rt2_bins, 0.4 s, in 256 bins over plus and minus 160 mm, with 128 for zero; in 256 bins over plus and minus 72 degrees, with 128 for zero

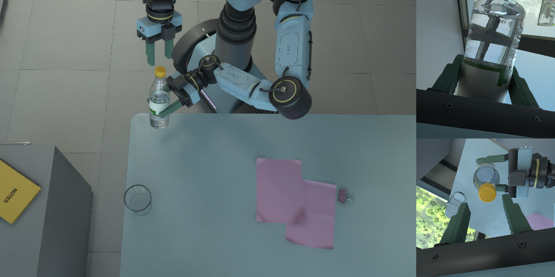R 453 194 292, 26 27 -93, -96 -7 -29, 47. L 506 241 124, 100 4 -8, -2 96 27, 60. Camera 728 766 1244, -24 -29 -93, -82 57 3

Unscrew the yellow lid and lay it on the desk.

0 133 137 102 129 127 127 145 128 128 128 128 128 128 118
